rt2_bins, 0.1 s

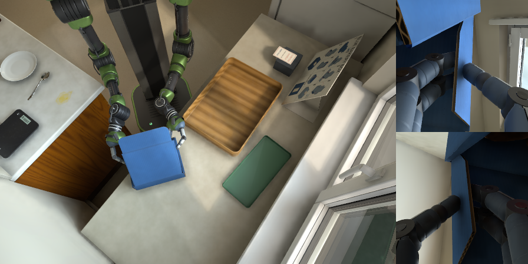R 628 -217 941, 92 18 -34, -27 93 -24, 0, tips 0 -9 144, 12 10 147, -12 5 144. L 627 18 935, 97 -26 -5, 26 94 24, 0, tips 0 8 144, 12 -10 147, -12 -6 145. Base. Camera 1046 44 2120, -36 8 -93, 28 96 -3

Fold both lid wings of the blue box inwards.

0 128 128 128 128 128 128 255 128 124 129 128 135 131 128 129 128 128 128 128 128 128 128 255 128 121 124 128 135 124 128 134 125 128 128 128
